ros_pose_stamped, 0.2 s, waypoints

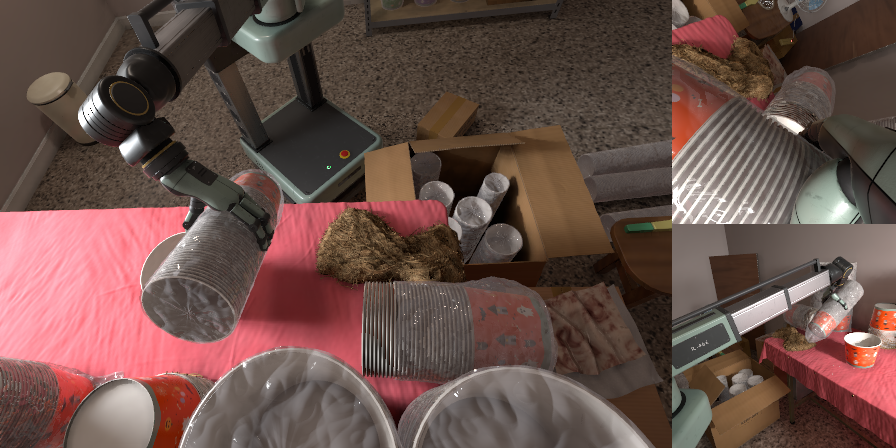R 677 -549 970, 25 -42 -87, 73 68 -12, 96, tips 16 -15 120, 22 116 117, 5 117 118, -12 117 116. Camera 1032 -534 1450, -43 23 -87, 66 74 -13
pose: {position: {x: 0.6769, y: -0.5491, z: 0.9700}, orientation: {x: 0.373, y: 0.894, z: -0.150, w: 0.200}}
gripper: {position: 0.0960}
thumb: {thumb_x: 0.0156, thumb_y: -0.0147, thumb_z: 0.1203}
index: {index_x: 0.0216, index_y: 0.1162, index_z: 0.1170}
middle: {middle_x: 0.0046, middle_y: 0.1170, middle_z: 0.1182}
ring: {ring_x: -0.0123, ring_y: 0.1167, ring_z: 0.1159}

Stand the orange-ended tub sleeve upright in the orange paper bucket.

pose: {position: {x: 0.6599, y: -0.5642, z: 1.0042}, orientation: {x: 0.369, y: 0.871, z: -0.175, w: 0.274}}
thumb: {thumb_x: 0.0128, thumb_y: 0.0175, thumb_z: 0.1245}
index: {index_x: 0.0210, index_y: 0.0992, index_z: 0.1221}
middle: {middle_x: 0.0049, middle_y: 0.1068, middle_z: 0.1203}
ring: {ring_x: -0.0122, ring_y: 0.1088, ring_z: 0.1187}
